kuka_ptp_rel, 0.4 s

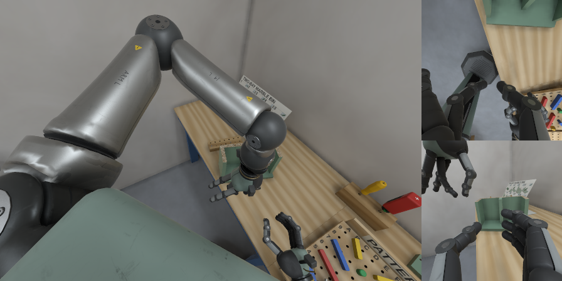R joints 10 61 -99 120 58 18 118, 329 -112 188, 76 65 2, 65 -76 -2, 36, tips 0 -28 145, 23 26 147, 0 26 147, -23 26 146. L joints 106 13 -107 126 -71 5 -39, 352 26 250, 0 1 -100, 50 -86 -1, 16, tips 0 18 145, 23 -103 129, 0 -16 147, -23 -102 129. Torso joints 853. Base. Camera 121 31 775, 58 28 -77, 43 -90 0

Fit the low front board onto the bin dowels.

R: GRIP(36.3)
L: GRIP(16.0)
SET_base({forward -71.2, left -83.8, turn_left 4.91})
